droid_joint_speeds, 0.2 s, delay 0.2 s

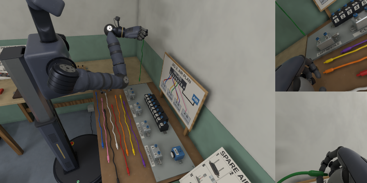R joints 60 -12 -46 104 -45 -111 69, 581 -6 527, 80 -4 -60, 42 -67 61, 1, tips 19 34 107, 20 55 108, 6 45 62, -10 43 56, -22 42 50. L joints -19 19 -38 136 -25 -79 44, 322 106 76, 7 -1 -100, -100 -4 -7, 11, tips 18 -29 107, 17 -65 108, 7 -44 74, -10 -40 66, -21 -39 60. Torso joints 785. Base. Camera 107 -814 843, 37 68 -63, 89 -45 4

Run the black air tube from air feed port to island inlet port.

[0.01, -0.10, -0.02, -0.09, 0.03, 0.07, 0.03, 1.00, 0.000, 0.000, 0.000, 0.000, 0.000, 0.000, 0.000, 0.000, 0.000, 0.000, 0.000, 0.000, 0.000, 0.000, 0.000, -0.03, 0.02, 0.03, 0.02, 0.00, 0.00, 0.02, 0.89, 0.000, 0.000, 0.000, 0.000, 0.000, 0.000, 0.000, 0.000, 0.000, 0.000, 0.000, 0.000, 0.000, 0.000, 0.000, 0.000, 0.000, 0.000, -0.08]
